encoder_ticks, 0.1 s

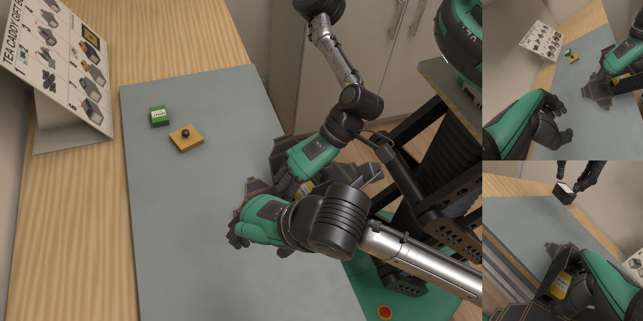R joints 48 31 -85 120 11 -82 76, 359 17 45, 0 0 -100, 98 21 0, 71, tips 15 4 124, 21 89 126, 4 89 125, -13 89 122, -27 88 110. L joints 42 50 -37 105 75 -71 -22, 485 167 168, -1 1 -100, -53 85 1, 32, tips 15 -24 124, 21 -70 125, 4 -72 125, -12 -74 121, -28 -76 109. Torso joints 313. Base. Camera 595 456 742, -14 -62 -77, -97 25 -2
2592,2400,1082,3408,2174,1115,2912,71,15,4,124,21,89,126,4,89,125,-13,89,122,-27,88,110,2525,2614,1624,3244,2904,1237,1801,32,15,-24,124,21,-70,125,4,-72,125,-12,-74,121,-28,-76,109,313,0,0,2048

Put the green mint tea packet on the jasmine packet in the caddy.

2632,2400,1122,3469,2237,1043,2896,71,15,3,124,21,90,126,4,90,125,-13,90,122,-28,91,108,2525,2614,1624,3244,2904,1237,1801,38,15,-20,125,21,-74,125,4,-73,126,-12,-73,121,-27,-76,110,314,0,0,2048
